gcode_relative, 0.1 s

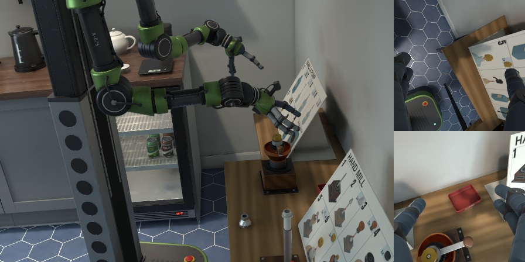R 624 -53 282, 82 -6 -58, -7 -100 0, 97, tips 0 -58 146, 12 57 147, -12 57 147. L 396 569 228, 38 19 -91, 88 -37 29, 126, tips 0 75 145, 12 -74 147, -12 -74 147. Base. Camera 669 -1432 974, -23 86 -45, 97 20 -10

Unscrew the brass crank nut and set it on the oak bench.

T1 G91 G1 X-1.1 Y0.6 Z0.7 A0.0 B0.0 C0.0 S97.8
T2 G91 G1 X-1.1 Y0.5 Z0.1
M100 (base) -0.8 0.4 0.0
